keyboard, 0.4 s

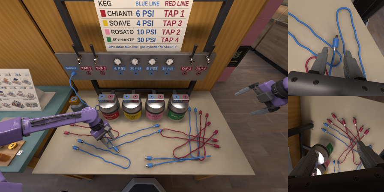R 481 406 322, -14 94 31, 40 34 -85, 94. L -202 660 235, 35 89 -31, -65 -1 -76, 38. Base. Head 1 48. Camera 739, 0 74 67, 100 0 0

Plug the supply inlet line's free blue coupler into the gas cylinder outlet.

L> d17 f33 s13 i3 q1 j3
